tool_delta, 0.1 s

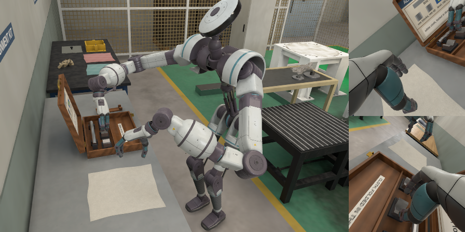R -379 859 1374, -4 100 -1, 30 0 -95, 50, tips 22 23 153, 31 93 155, 6 93 155. L -166 795 1029, -11 99 -1, 99 11 4, 83, tips 21 -6 153, 30 -110 155, 6 -110 154. Base. Camera 950, 2 49 87, 100 -4 0

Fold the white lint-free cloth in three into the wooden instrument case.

R498537466501501519502t500499500i500500500m500501500 L447486513496499492481t500489500i500511500m500511500 B500500500
